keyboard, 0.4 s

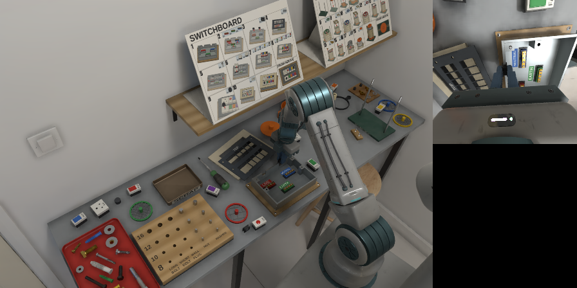R 261 1112 938, 0 100 1, 59 1 -81, 10. Base. Camera 1182, 0 74 68, 100 0 0

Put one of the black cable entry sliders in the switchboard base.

> f15 z15
